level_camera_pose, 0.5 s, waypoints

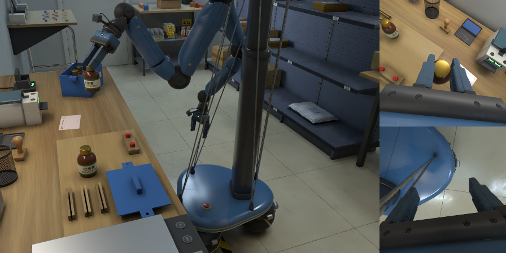R 73 938 1787, -10 99 -3, -65 -4 76, 94. L -340 353 1171, -50 69 -53, -73 0 68, 31. Base. Camera 1465, 1 45 89, 100 -2 0
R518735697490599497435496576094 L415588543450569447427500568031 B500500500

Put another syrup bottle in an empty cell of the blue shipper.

L396589586435569467454500589018
